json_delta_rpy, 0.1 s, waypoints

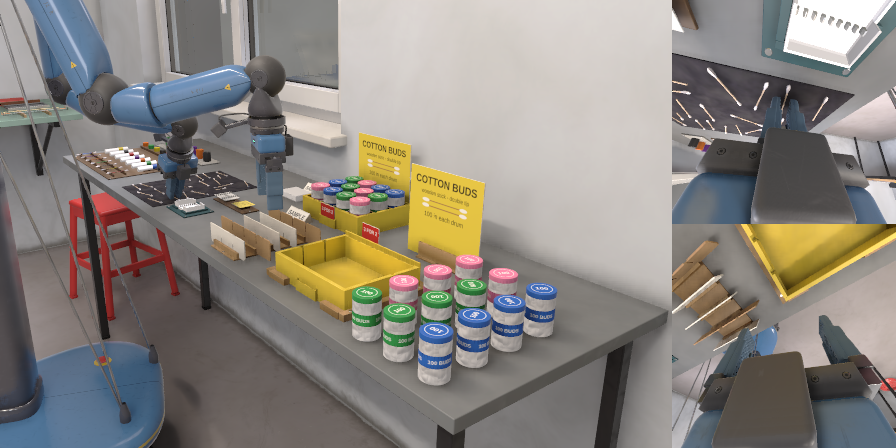R 483 -416 162, 0 0 -100, 0 -100 0, 94. L 322 183 17, -16 39 -91, -92 -38 0, 12. Base. Camera 275 -1599 511, 26 91 -32, 96 -28 -1

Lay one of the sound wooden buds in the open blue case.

{"right": {"position": {"x": 0.0, "y": 0.2, "z": 0.4}}, "left": {"position": {"x": -1.8, "y": 0.5, "z": 0.0}, "rotation": {"roll": -0.3, "pitch": 0.0, "yaw": 0.5}, "grip": 0.00}, "base": {"forward": -0.1, "left": 0.6, "turn_left": 0.0}}
